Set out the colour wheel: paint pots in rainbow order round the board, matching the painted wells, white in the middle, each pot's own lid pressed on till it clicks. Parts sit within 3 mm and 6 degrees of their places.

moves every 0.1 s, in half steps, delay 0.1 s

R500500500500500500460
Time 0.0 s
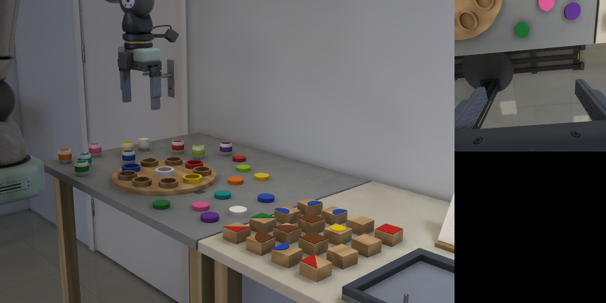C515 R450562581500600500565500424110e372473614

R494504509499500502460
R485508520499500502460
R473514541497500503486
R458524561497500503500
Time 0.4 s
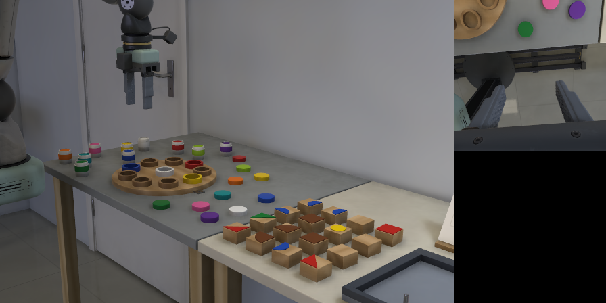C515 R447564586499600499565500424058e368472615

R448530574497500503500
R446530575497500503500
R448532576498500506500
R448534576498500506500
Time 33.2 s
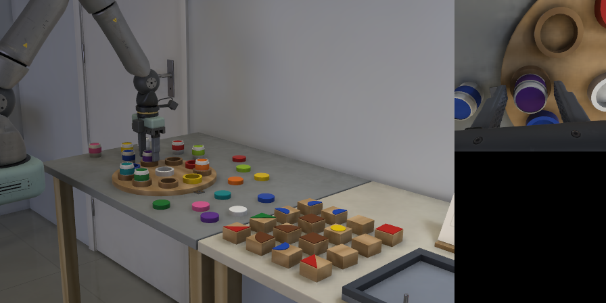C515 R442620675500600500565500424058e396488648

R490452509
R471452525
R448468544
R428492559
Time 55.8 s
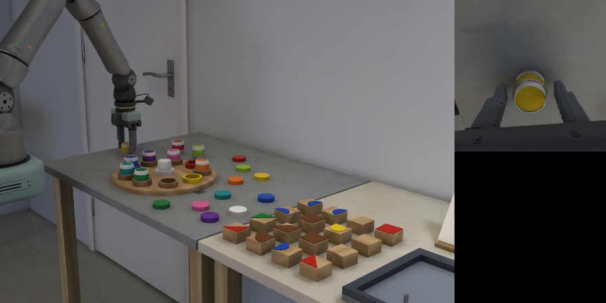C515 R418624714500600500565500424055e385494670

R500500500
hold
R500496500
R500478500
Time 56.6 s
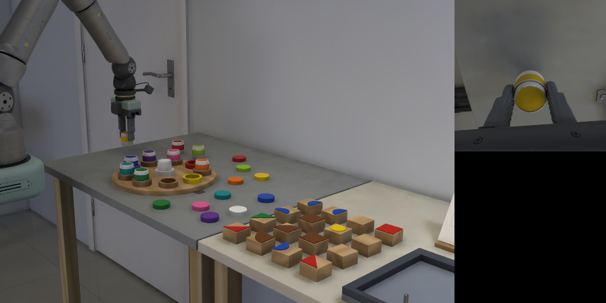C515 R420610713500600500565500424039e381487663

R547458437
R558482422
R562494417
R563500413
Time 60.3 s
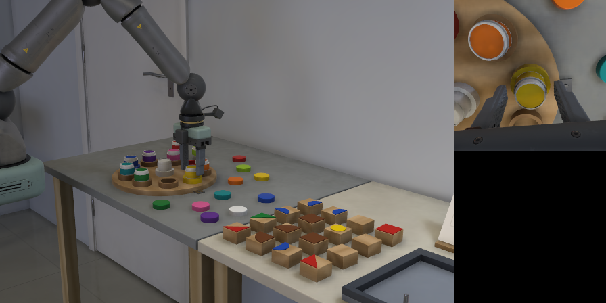C515 R476616635500600500565500424058e411494631

R490460550
R486482578
R482498596
R480502602
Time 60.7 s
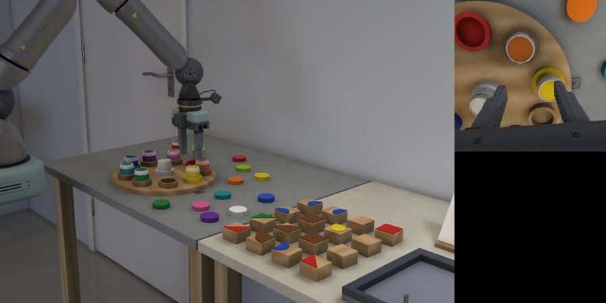C515 R474610648500600500565500424058e406492638

R481500605
R481500605
R479500604
R479500604
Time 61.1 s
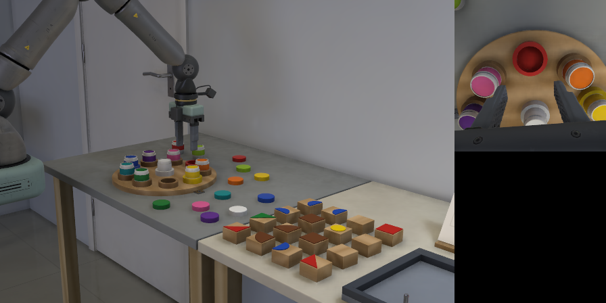C515 R469610671500600500565500424058e404494649

R479500604
R481500605
R481500605
R480500602
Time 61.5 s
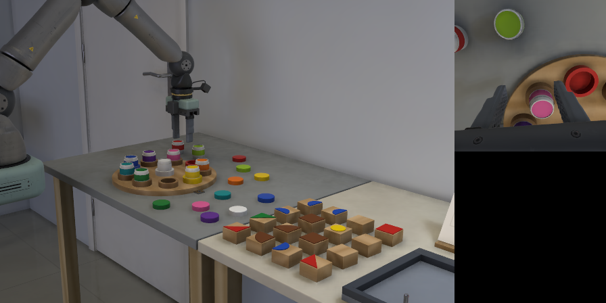C515 R465610695500600499565500424058e402498659

R481504600
R482512596
R486518578
R490522552
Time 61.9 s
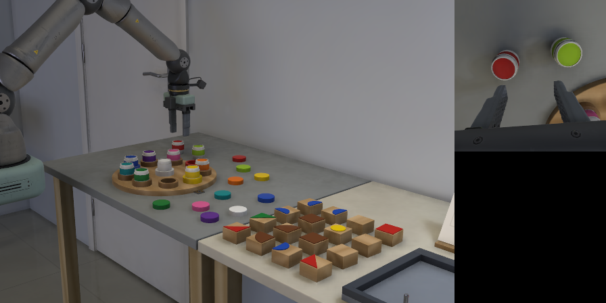C515 R461611716500600499565500424058e402505670

R495518528
R497508512
R499500502
hold
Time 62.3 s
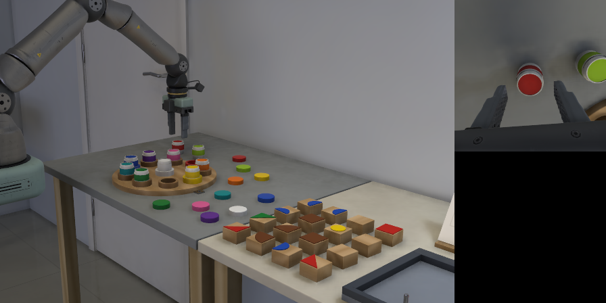C515 R460614722500600500565500424058e402507672

hold
R500518500
R498538499
R498548499
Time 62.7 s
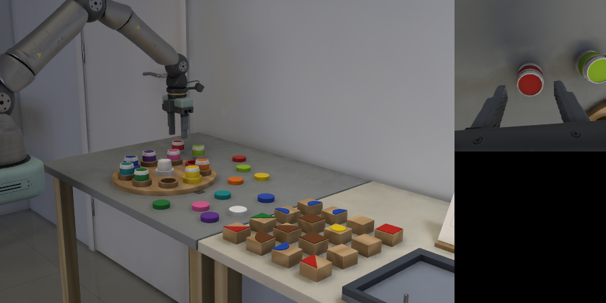C515 R460617722500600500565500424058e403509673

R500542500
R502524501
R500508500
hold
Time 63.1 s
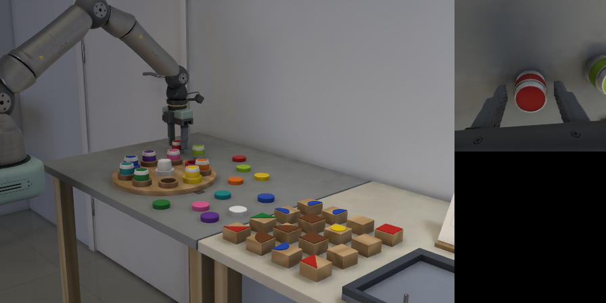C515 R460624722500600500565500424058e404512675

R500500500500500500474
hold
hold
hold
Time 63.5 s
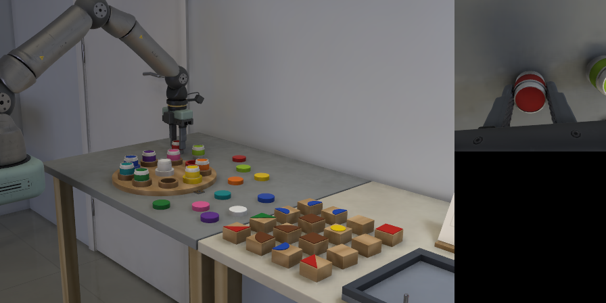C515 R460624722500600500565500424039e404512675

R500496500
R500480500
R501460498500500500490
R502438496e479468487
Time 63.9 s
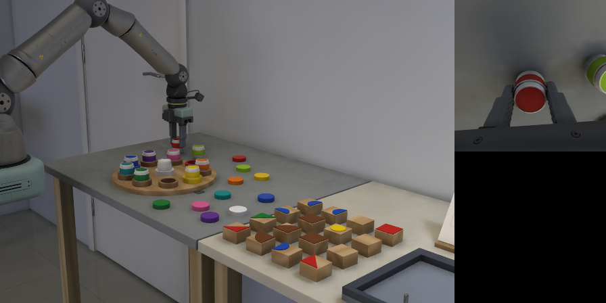C515 R460620722500600500565500424039e403510673

R505424489
R509432467500500500500
R518450440
R526474420
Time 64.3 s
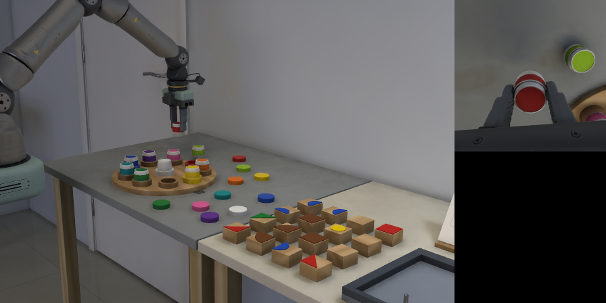C515 R462606714500600500565500424039e400501667

R529492408
R529500406
R529500406
R529500406
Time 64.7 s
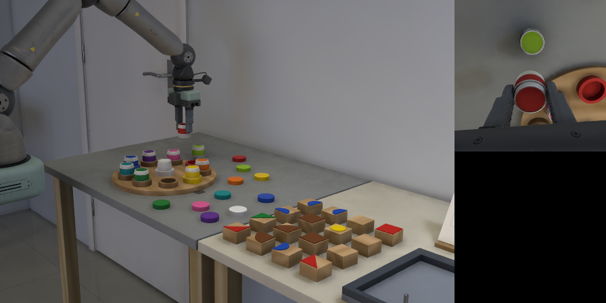C515 R468605694500600500565500424039e402496657

R529500406
R527506412
R523514421
R519518443
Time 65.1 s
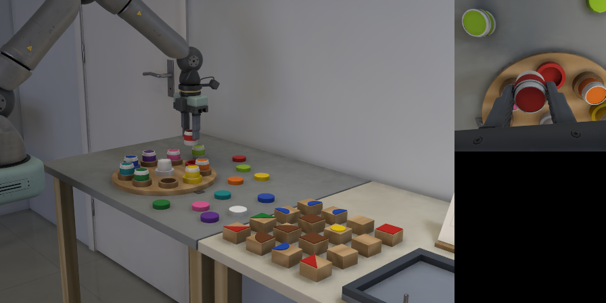C515 R474606674500600500565500424039e406495648

R510518465
R504512484
hold
hold
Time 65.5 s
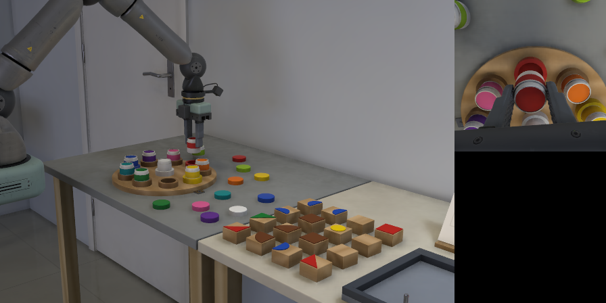C515 R476609669500600500565500424039e408495647

hold
R500522500
R500544500
R500546500
R500534500
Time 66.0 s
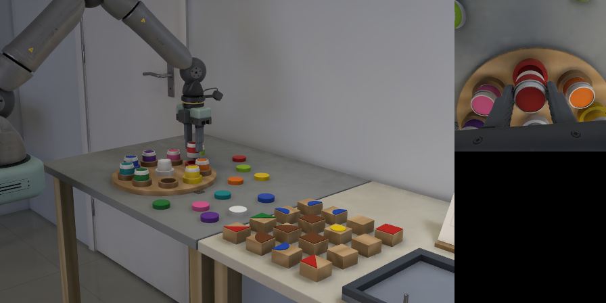C515 R476615670500600500565500424039e411499648

R500526500
R500520500
R500510500
hold
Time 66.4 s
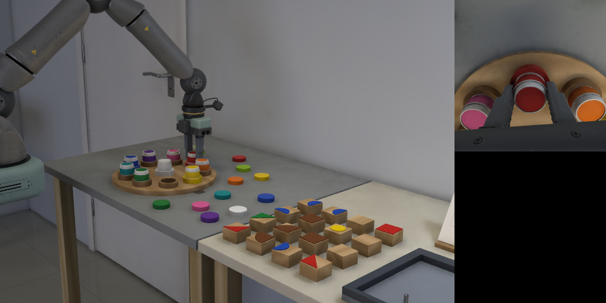C515 R476620669500600500565500424039e413501649

hold
R499500502500500500519
hold
R500500500
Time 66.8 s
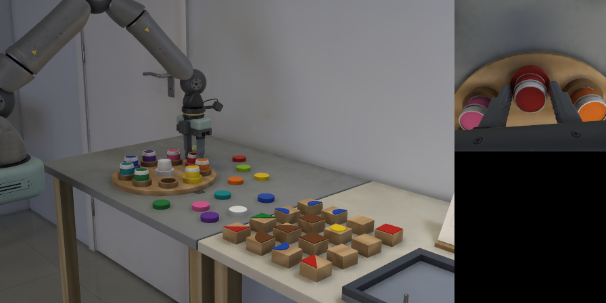C515 R476621670500600500565500424058e413501649

hold
R500498500
R500484500
R499466502
R500454511
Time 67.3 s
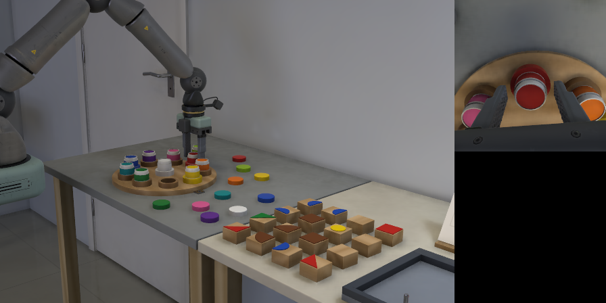C515 R476617670500600500565500424058e411499648

R502452527
R504468553
R503488577
R503500594
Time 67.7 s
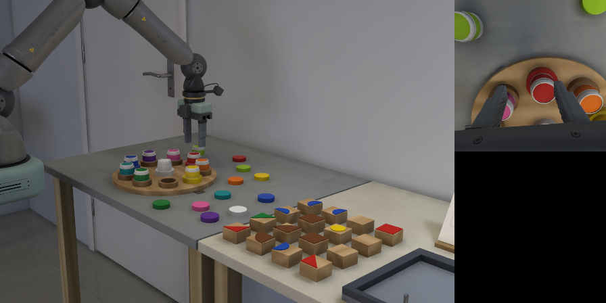C515 R476610681500600500565500424058e408499652

R504500597
R504508592
R504518581
R504522560
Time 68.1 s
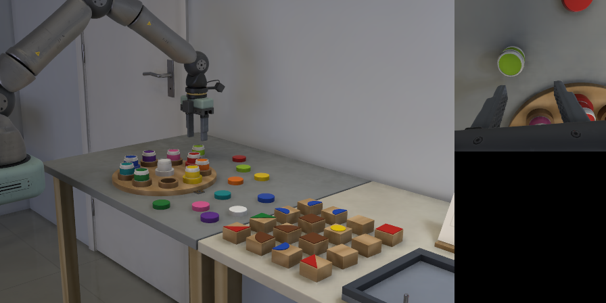C515 R477612701500600500565500424058e410507662

R503520536
R500512515
hold
hold
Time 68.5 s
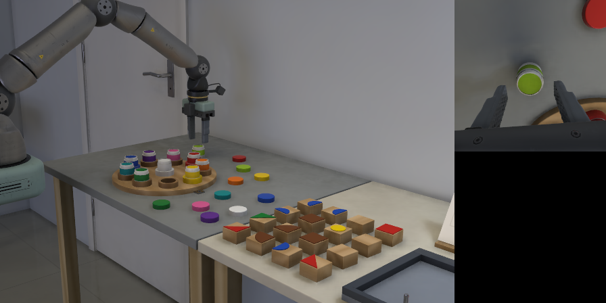C515 R477614706500600500565500424058e411510665

hold
R500518500
R499538502
R499548502
R500542500
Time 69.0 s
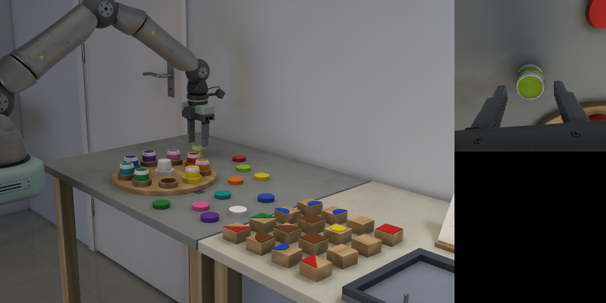C515 R477620706500600500565500424058e413513666

R500524500
R500508500
hold
R500500500500500500474
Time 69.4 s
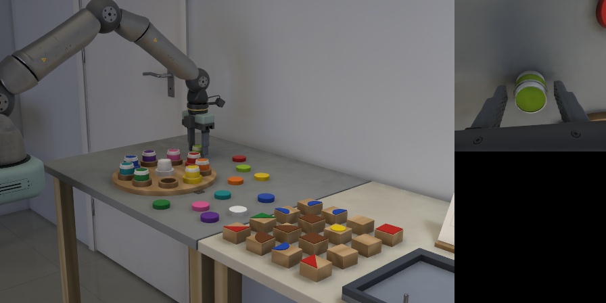C515 R477624706500600500565500424058e414515667

hold
hold
hold
R500496500
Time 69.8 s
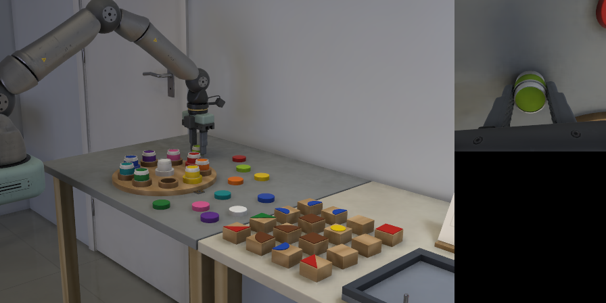C515 R477624706500600500565500424039e414515667

R500478500
R501456498500500500490
R498432495
R497422486
